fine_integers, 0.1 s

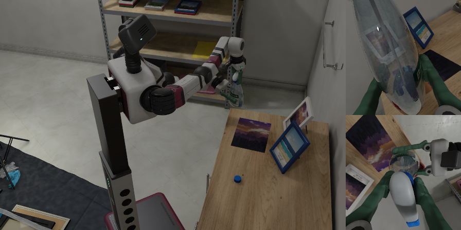R 599 -12 1146, 10 0 -99, 8 100 1, 32. L 609 -20 1032, 39 -89 -23, -92 -38 -8, 54. Camera -368 -1284 2242, 32 69 -65, 89 -45 -3
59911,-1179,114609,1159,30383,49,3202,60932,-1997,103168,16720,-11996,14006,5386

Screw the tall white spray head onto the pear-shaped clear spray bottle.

59897,-1238,114590,1534,30401,64,0,60984,-1998,103165,16836,-11877,14313,7804
